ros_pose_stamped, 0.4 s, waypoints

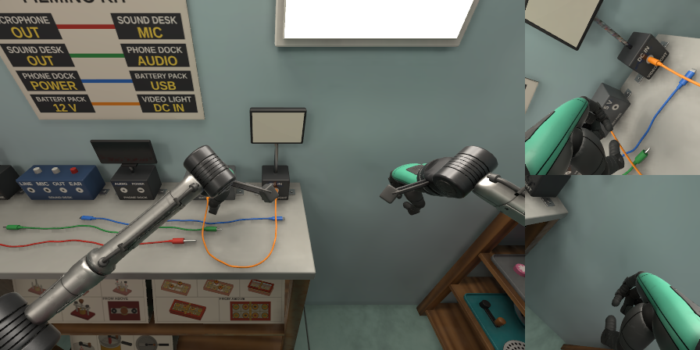R 538 -329 82, 9 -29 -95, 99 14 5, 6, tips 17 31 107, 18 62 108, 7 43 74, -10 40 66, -21 39 60. L 540 108 78, 8 29 -95, -99 13 -4, 6, tips 18 -32 107, 18 -63 108, 6 -43 74, -10 -40 66, -22 -39 60. Base. Head 0 34. Camera 127 0 497, 78 0 -63, 0 -100 0
right_pose: {position: {x: 0.5375, y: -0.3288, z: 0.0818}, orientation: {x: 0.652, y: 0.743, z: -0.081, w: 0.130}}
right_gripper: {position: 0.0065}
right_thumb: {thumb_x: 0.0172, thumb_y: 0.0313, thumb_z: 0.1066}
right_index: {index_x: 0.0179, index_y: 0.0622, index_z: 0.1077}
right_middle: {middle_x: 0.0065, middle_y: 0.0434, middle_z: 0.0739}
right_ring: {ring_x: -0.0098, ring_y: 0.0402, ring_z: 0.0664}
right_little: {little_x: -0.0215, little_y: 0.0393, little_z: 0.0597}
left_pose: {position: {x: 0.5403, y: 0.1082, z: 0.0784}, orientation: {x: -0.654, y: 0.741, z: 0.084, w: 0.127}}
left_gripper: {position: 0.0062}
left_thumb: {thumb_x: 0.0176, thumb_y: -0.0317, thumb_z: 0.1065}
left_index: {index_x: 0.0178, index_y: -0.0626, index_z: 0.1077}
left_middle: {middle_x: 0.0062, middle_y: -0.0433, middle_z: 0.0742}
left_ring: {ring_x: -0.0098, ring_y: -0.0400, ring_z: 0.0658}
left_little: {little_x: -0.0215, little_y: -0.0387, little_z: 0.0596}
base: {forward: 0.0000, left: 0.0000, turn_left: 0.000}
head: {pan: 0.001, tilt: 0.593}

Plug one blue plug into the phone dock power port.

right_pose: {position: {x: 0.5392, y: -0.3543, z: 0.0806}, orientation: {x: 0.699, y: 0.701, z: -0.090, w: 0.109}}
right_gripper: {position: 0.0066}
right_index: {index_x: 0.0179, index_y: 0.0619, index_z: 0.1076}
right_middle: {middle_x: 0.0057, middle_y: 0.0437, middle_z: 0.0732}
right_little: {little_x: -0.0215, little_y: 0.0395, little_z: 0.0594}
left_pose: {position: {x: 0.5418, y: 0.1051, z: 0.0775}, orientation: {x: -0.703, y: 0.696, z: 0.096, w: 0.107}}
left_gripper: {position: 0.0061}
left_thumb: {thumb_x: 0.0176, thumb_y: -0.0318, thumb_z: 0.1066}
left_index: {index_x: 0.0177, index_y: -0.0622, index_z: 0.1075}
left_middle: {middle_x: 0.0061, middle_y: -0.0434, middle_z: 0.0745}
left_ring: {ring_x: -0.0099, ring_y: -0.0404, ring_z: 0.0656}
left_little: {little_x: -0.0214, little_y: -0.0386, little_z: 0.0596}
base: {forward: 0.0001, left: 0.0000, turn_left: 0.000}
head: {pan: 0.001, tilt: 0.591}
